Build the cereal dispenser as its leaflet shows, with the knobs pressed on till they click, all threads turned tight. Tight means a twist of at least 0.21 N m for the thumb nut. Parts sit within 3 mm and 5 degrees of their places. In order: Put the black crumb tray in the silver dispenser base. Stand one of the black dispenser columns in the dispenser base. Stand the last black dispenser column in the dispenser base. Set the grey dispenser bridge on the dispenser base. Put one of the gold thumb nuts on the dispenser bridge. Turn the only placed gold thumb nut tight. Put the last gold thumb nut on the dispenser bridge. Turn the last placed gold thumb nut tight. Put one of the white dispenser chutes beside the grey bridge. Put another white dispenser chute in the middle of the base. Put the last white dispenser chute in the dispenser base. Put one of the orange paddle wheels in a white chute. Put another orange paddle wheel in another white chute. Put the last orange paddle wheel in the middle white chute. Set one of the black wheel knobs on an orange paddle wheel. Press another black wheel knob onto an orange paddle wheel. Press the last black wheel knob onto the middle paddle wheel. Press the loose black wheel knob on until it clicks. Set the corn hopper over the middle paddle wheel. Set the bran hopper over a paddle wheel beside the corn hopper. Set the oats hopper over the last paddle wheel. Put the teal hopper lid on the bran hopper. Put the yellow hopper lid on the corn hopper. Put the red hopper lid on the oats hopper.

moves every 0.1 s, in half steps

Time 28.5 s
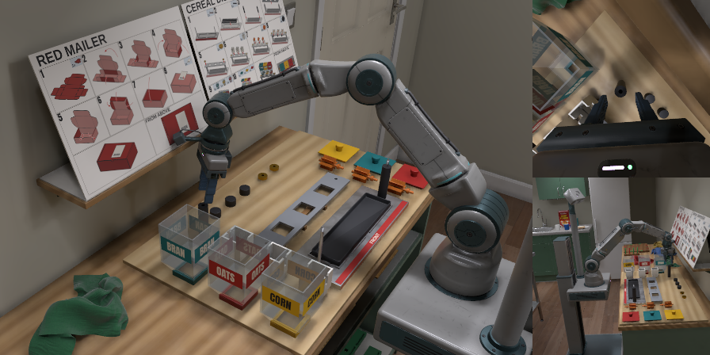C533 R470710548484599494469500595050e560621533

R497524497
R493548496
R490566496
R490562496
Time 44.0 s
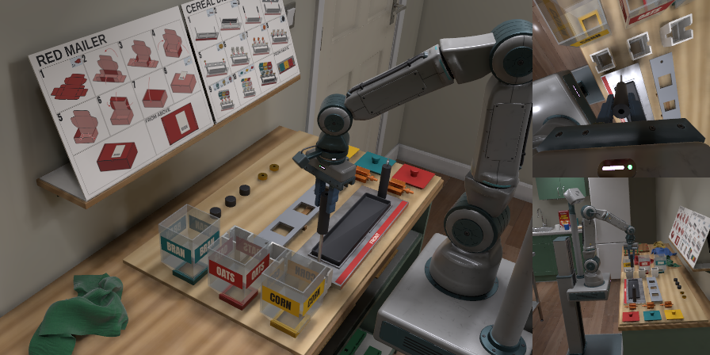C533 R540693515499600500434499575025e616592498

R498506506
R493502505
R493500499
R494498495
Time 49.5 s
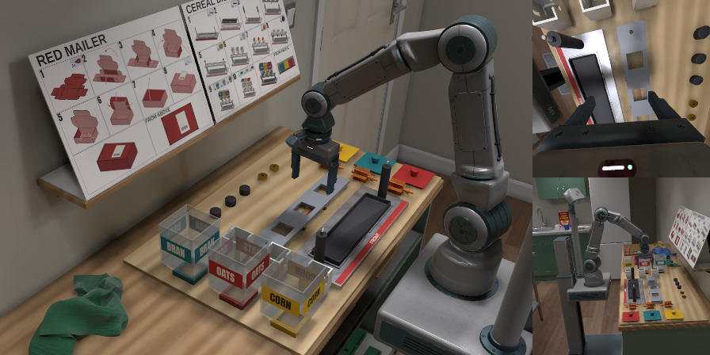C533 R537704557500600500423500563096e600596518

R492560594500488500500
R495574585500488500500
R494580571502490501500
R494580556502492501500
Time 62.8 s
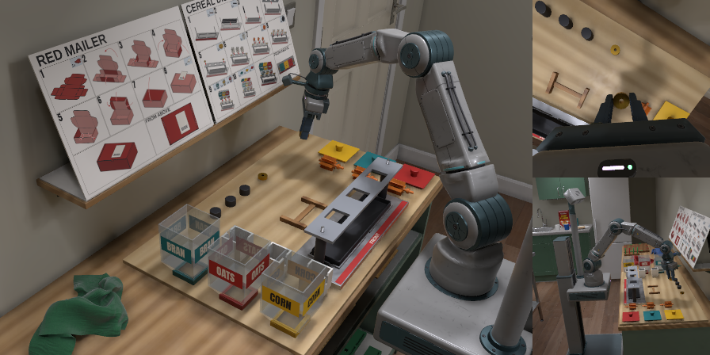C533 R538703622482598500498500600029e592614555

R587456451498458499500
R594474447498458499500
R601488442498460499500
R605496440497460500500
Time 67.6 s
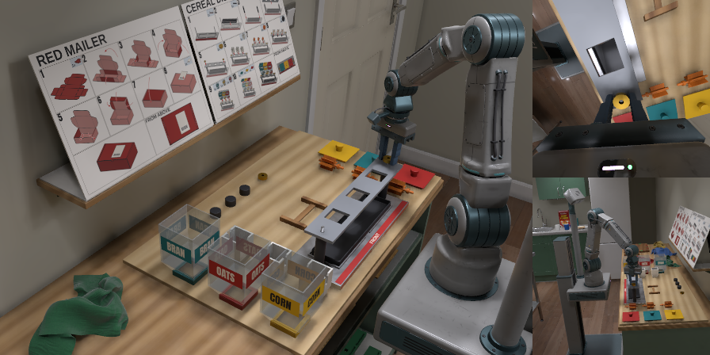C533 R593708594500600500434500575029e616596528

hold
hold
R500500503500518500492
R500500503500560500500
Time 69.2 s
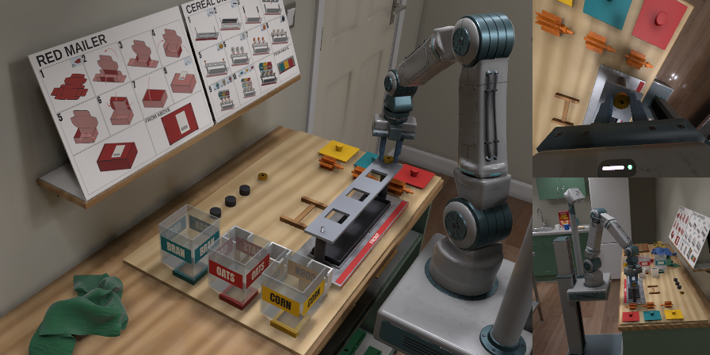C533 R594708595500600500597500478029e611596526

R497500495499618502500
R497500495499618502500
R495500496499618502500
R494500495499620502500
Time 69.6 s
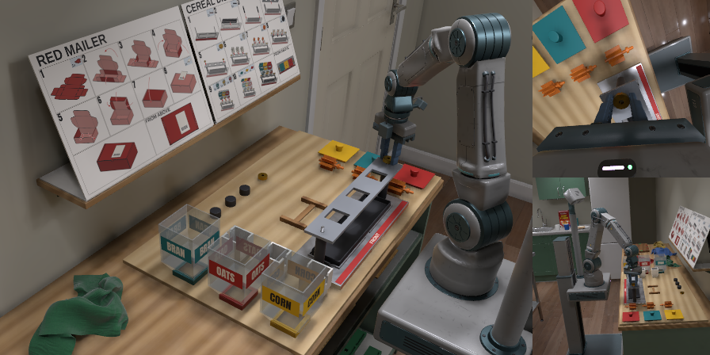C533 R594708595501600500550500414029e609596526

R493500496500620503500
R493500496500620503500
R493500499500618503500
R493500499500618503500
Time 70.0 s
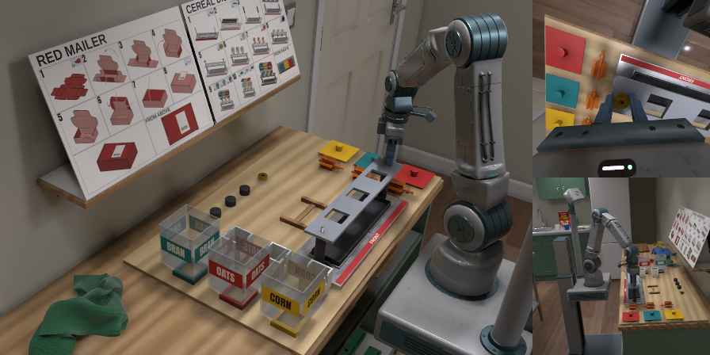C533 R594708594501600500471500404029e607596525

R493500499500618503500
R492500501502620501500
R493500502500602500500
R493500502500560503500
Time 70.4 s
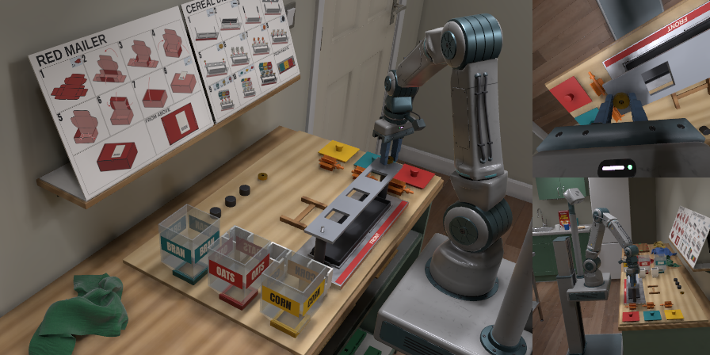C533 R594708594501600500414501450029e604596524

R493500502502522501500
hold
hold
R499500502500500500500
hold
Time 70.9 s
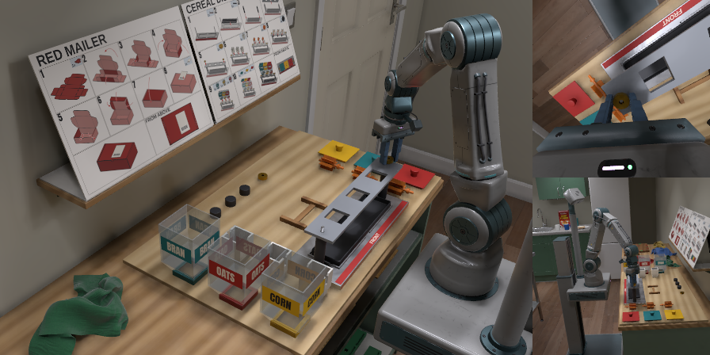C533 R594708594501600500411501454029e604596524

hold
hold
R500500500500500500500
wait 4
R500500500500500500512
hold
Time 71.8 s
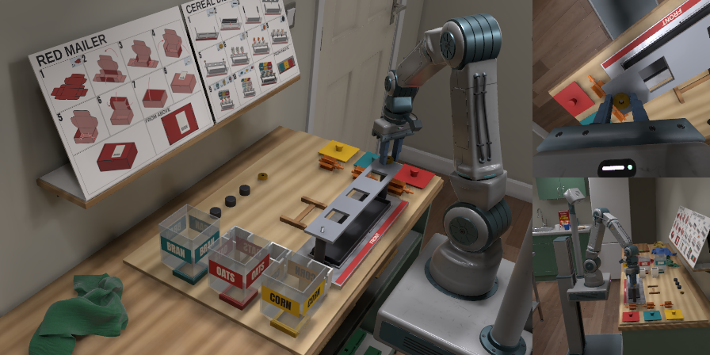C533 R594708594501600500411500454041e604596524

hold
hold
R499500502500476500500
R496500502502432501500
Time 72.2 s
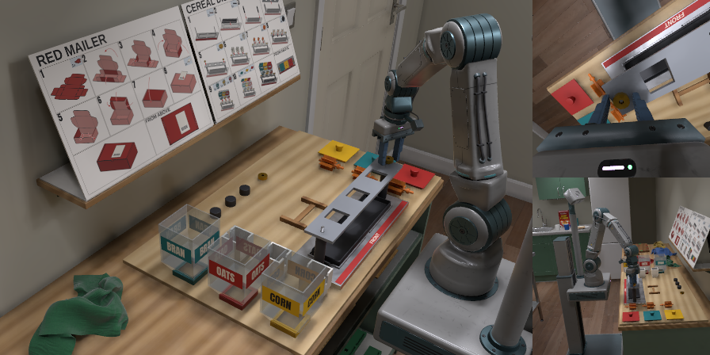C533 R594708594501600500416500445041e604596524

R496500502502396501500
R499500502500382500500
R500500500500380500500
R500500500500380500500
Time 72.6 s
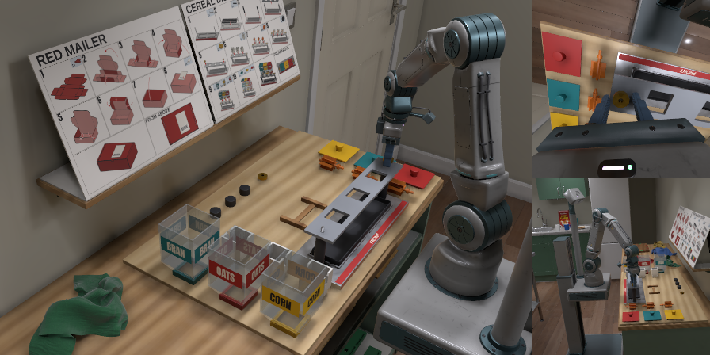C533 R593708594500600500482500402041e606596525

R500500500500380500500
R500500500500380500500
R500500500500380500500
R500500500500380500500
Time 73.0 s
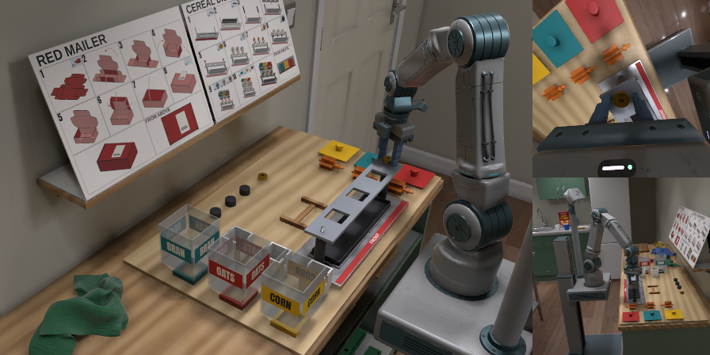C533 R593708594500600500560500420041e608596525

R500500500500378500500
R500500500500378500500
R500498500500380500500
R500500500500380500500
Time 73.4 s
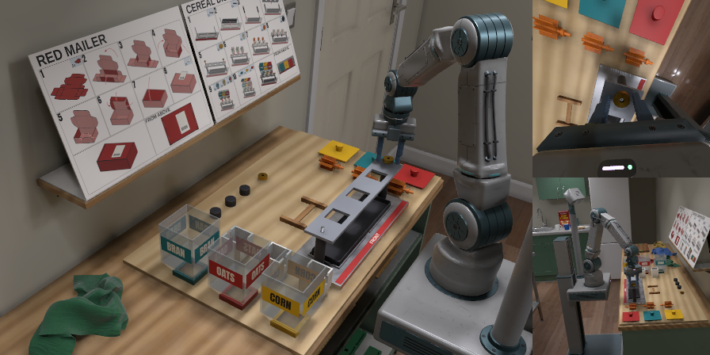C533 R593708594500600500600500491041e610596526

R500500500500380500500
R500500500500380500500
R501500498500380500500
R500500500500380500500
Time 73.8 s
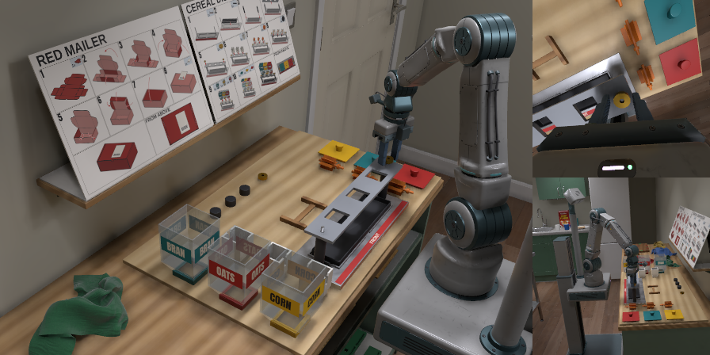C533 R593708594500600499573500568041e612596527

R500500500500380500500
R500500500500380500500
R500500500500378500500
R500500500502378501500
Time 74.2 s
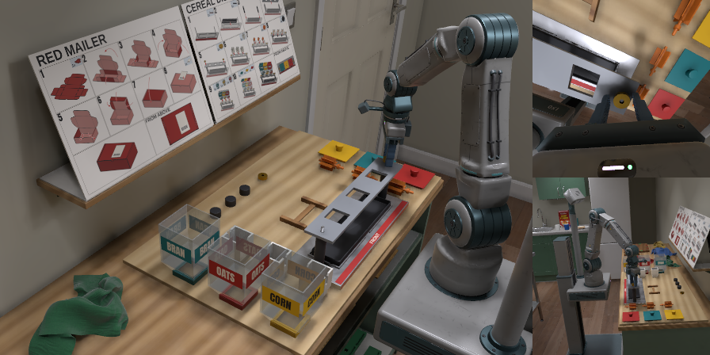C533 R593708594500600499499501600041e613596527

R500500500502380501500
R501500498500380500500
R500500500501380498500
R500500500500380500500
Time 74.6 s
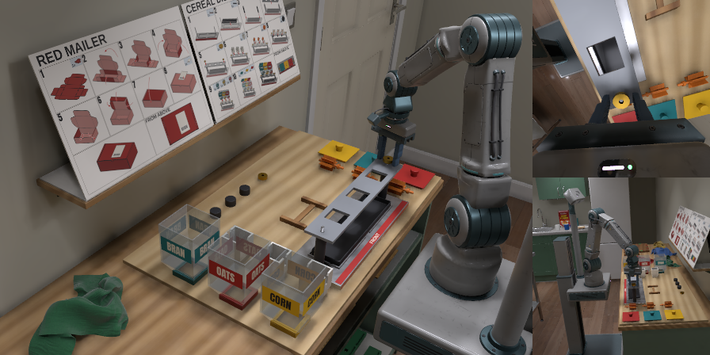C533 R593708594500600500425500566041e615596527

R500500500500380500500
R502500501500380500500
R500500503502400501481
R500498500500444500500
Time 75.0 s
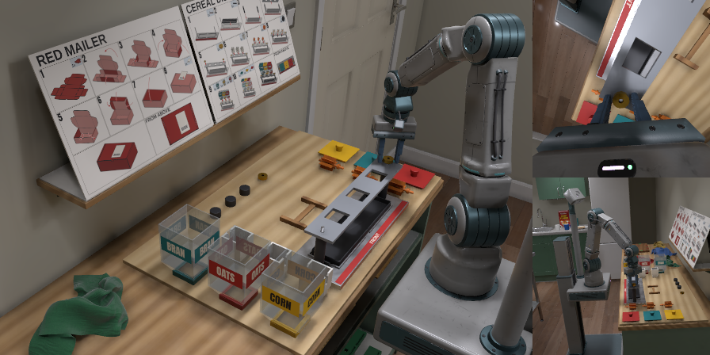C533 R593708594500600500400500499028e617596528

R498500499500482500500
R498500499
R498500499500522500500
R498500499500564500494
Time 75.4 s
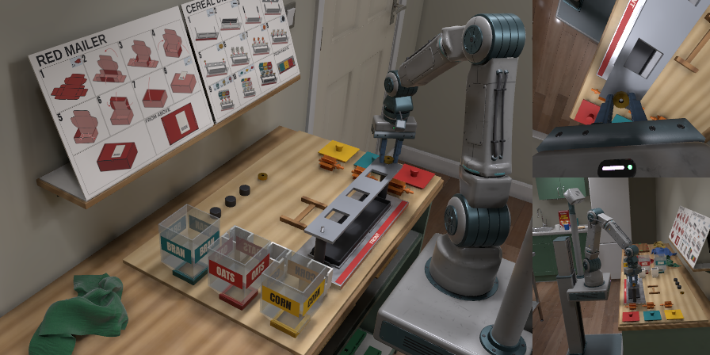C533 R593708594500600500400500505027e617596528

R498500499500602500500
R498500499500618500500
R498500499500622500500
R498500499500622500500
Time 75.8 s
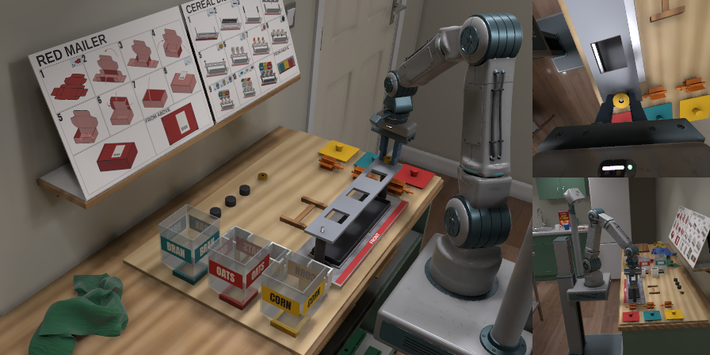C533 R593708594500600500434500575027e615596527

R498500499500622500500e498500499
R498500499500620500500
R498500499499620502500
R498500499499620502500
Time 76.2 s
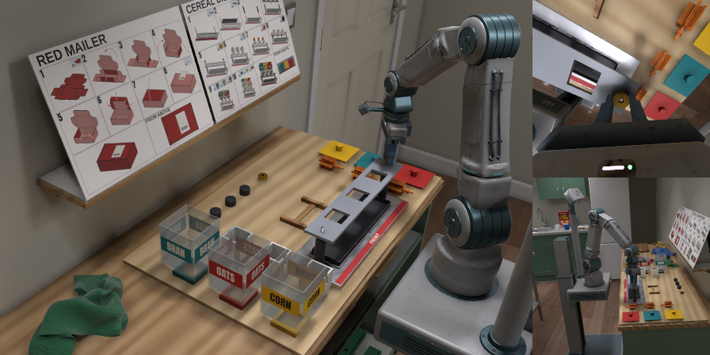C533 R593708594500600500512500599027e614596527

R498500499500620500500
R498500499500620500500
R498500499499622502500
R498500499499622502500
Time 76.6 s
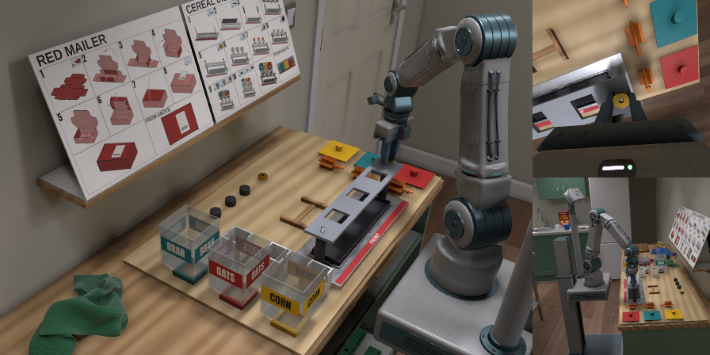C533 R593708594500600500582500558027e612596527

R498500499500620500500
R498500499500620500500
R498500499499620502500
R498500499499622502500
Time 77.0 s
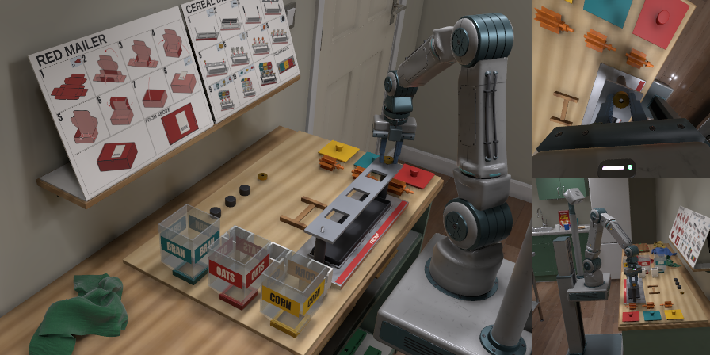C533 R593708594500600500598500479027e610596526

R498500499500620500500
R498500499500620500500
R498500499499620502500
R498500499499622502500
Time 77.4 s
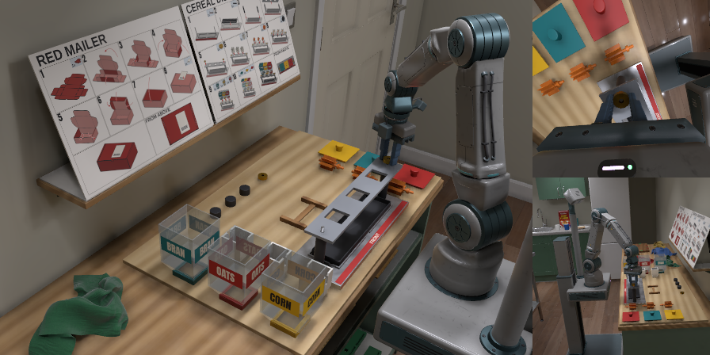C533 R593708594500600500550500414027e608596526

R498500499500622500500
R498500499500620500500
R498500499500620500500
R498500499500620500500
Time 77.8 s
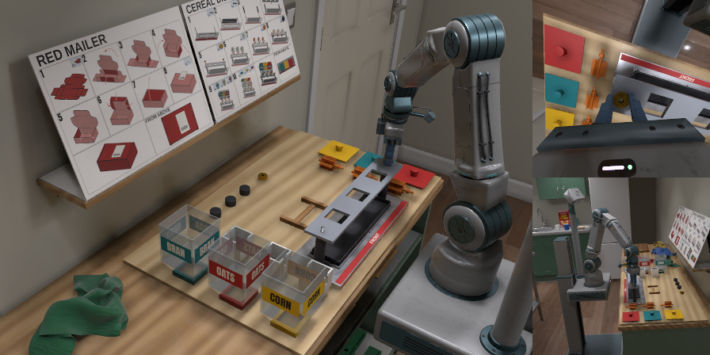C533 R593708594500600500470500405027e606596525

R498500499500622500500
R498500499500620500500
R498500499500600500500
R498500499500556500500
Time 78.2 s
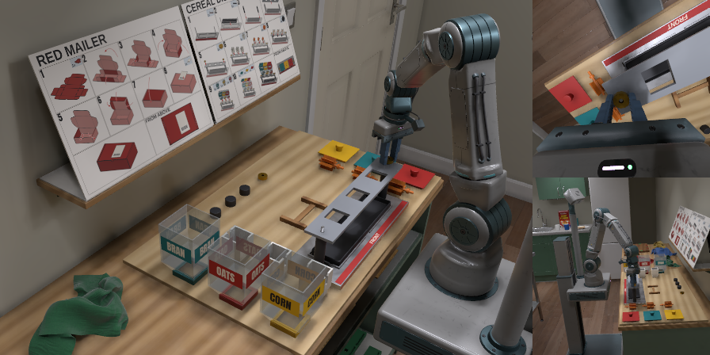C533 R593708594500600500413501450027e603596524

hold
hold
R498500499500500500514
hold
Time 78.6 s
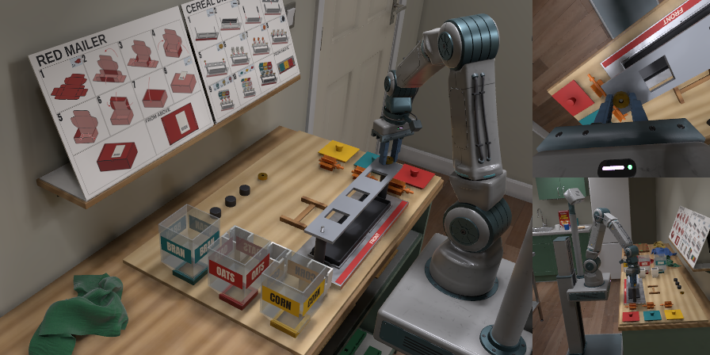C533 R593708594500600500412500453041e603597524

hold
hold
R502500501500494500500
R500500500500458500500
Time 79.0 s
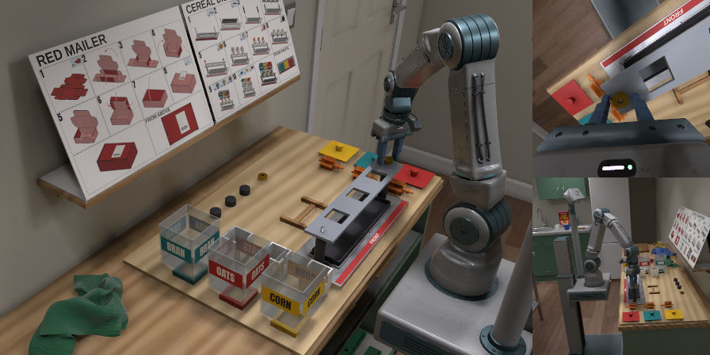C533 R593708594500600500413500450041e603597524

R500500500500414500500
R500500500500386500500
R500500500500380500500
R500500500500380500500
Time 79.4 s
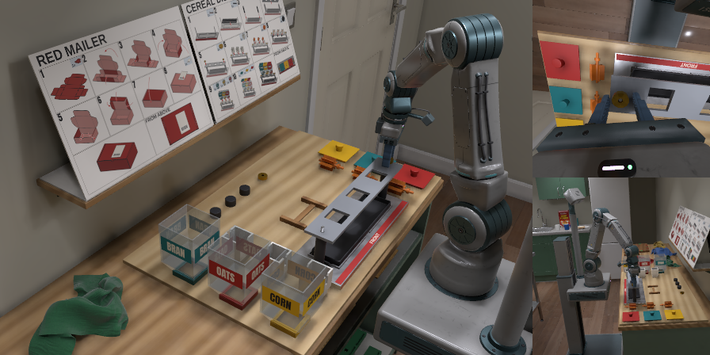C533 R593708594500600500472500404041e605596525

R500498500500380500500
R500498500500380500500
R500500500500380500500
R500500500500380500500
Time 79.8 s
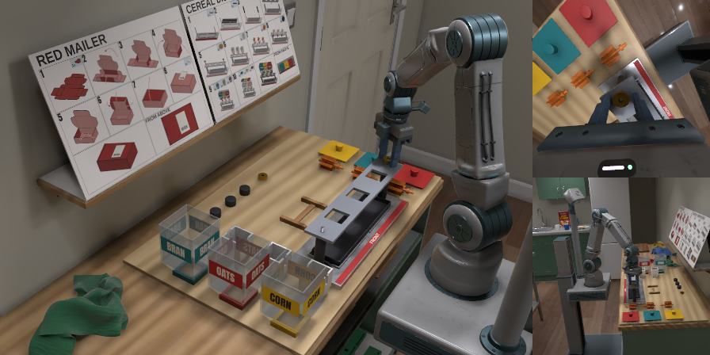C533 R593708594500600500552500415041e607596525

R500500500500380500500
R500500500500380500500
R502500501500380500500
R502500501500380500500
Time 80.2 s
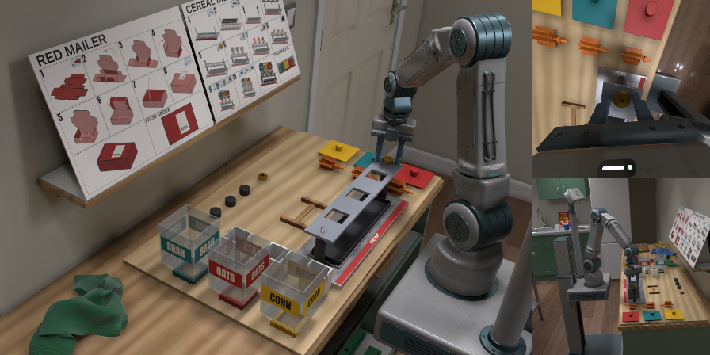C533 R593708594500600500598500481041e609596526

R500500500500380500500
R498500499500380500500
R500500500500380500500
R500500500500380500500
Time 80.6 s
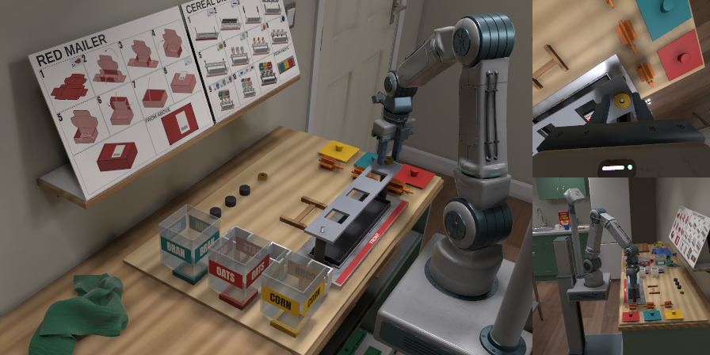C533 R593708594500600500580500560041e611596526

R500500500500380500500
R500500500500380500500e514500505
R503500500501380498500
R503500500501380498500
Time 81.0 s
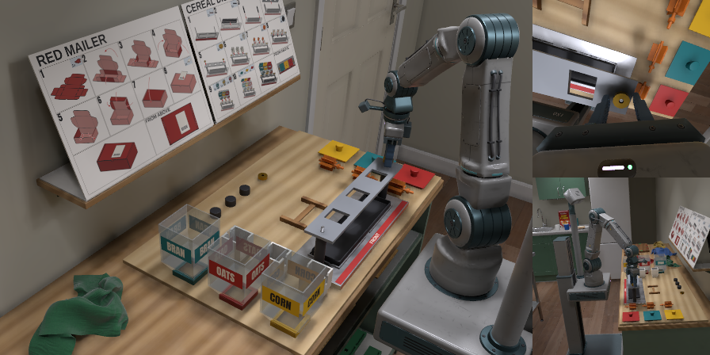C533 R593708594500600500510500599041e613596527

R498500499500380500500
R500500500500380500500
R502500501500380500500
R500500500500380500500
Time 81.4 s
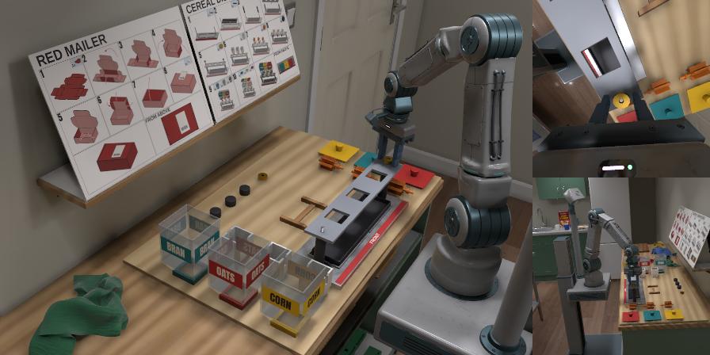C533 R593708594500600500433500574041e615596528

R500500500500378500500
R500500500500378500500
R500498500500384500480
R500498500500422500500
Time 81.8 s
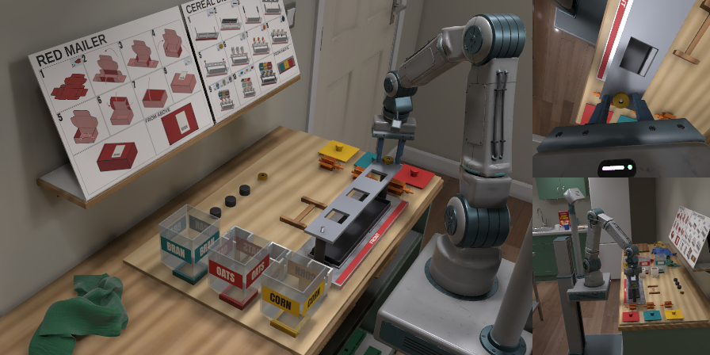C533 R593708594500600500400500503041e617596528

R500500500
R500500500500494500500
hold
hold
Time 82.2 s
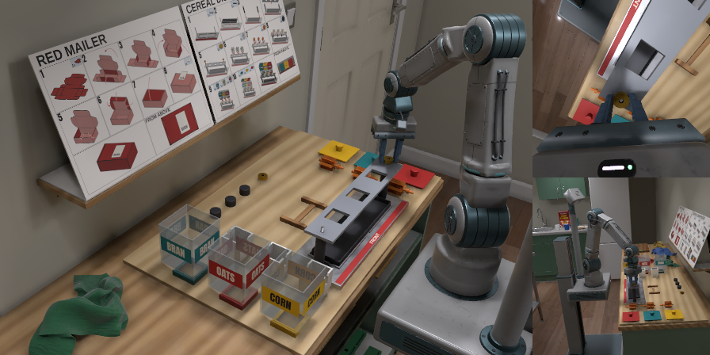C533 R593708594501600500400501496029e617596528

hold
hold
R500500500502506501492
R500500500502542501500
R500500500500586500500
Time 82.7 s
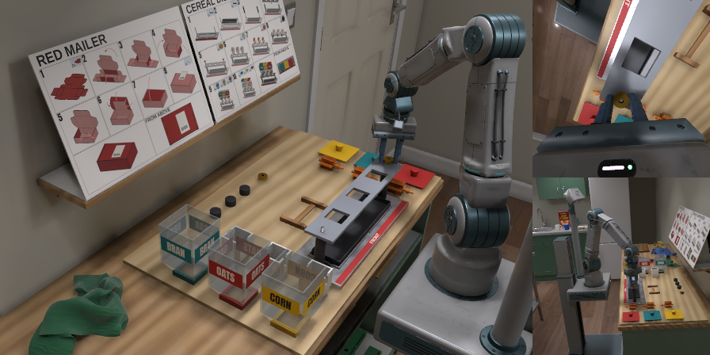C533 R593708594500600500401500515029e617596528

R500500500500612500500
R500500500500620500500
R500500500499620502500
R500500500499620502500
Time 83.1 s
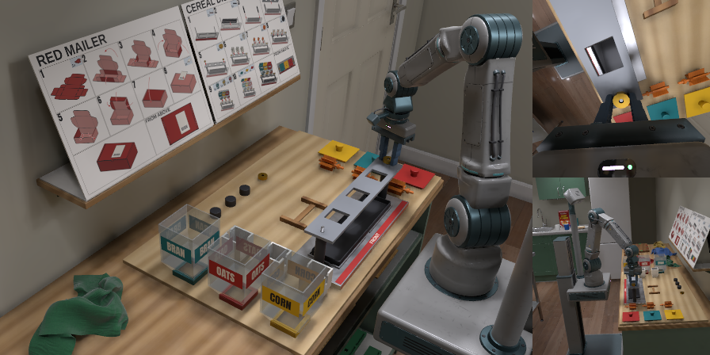C533 R593708594500600500443500582029e615596528

R498500499500620500500
R498500499500622500500
R498500499500622500500
R498500499500620500500
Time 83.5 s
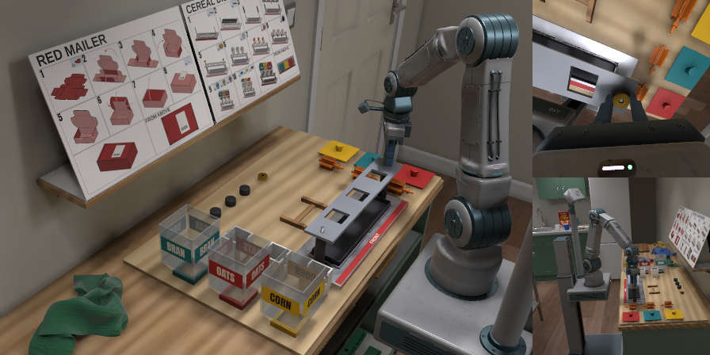C533 R593708594500600500523500597029e613596527

R498500499500620500500
R498500499500620500500
R498502499499620502500
R498502499499620502500
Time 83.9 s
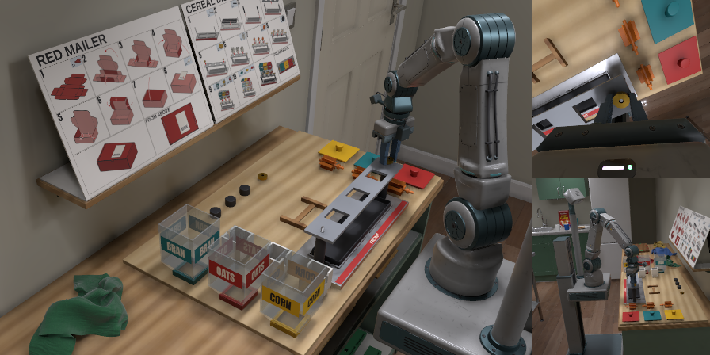C533 R593708594500600500587500549029e611596527

R498502499500620500500
R498502499500620500500
R498502499499620502500
R497502497499622502500
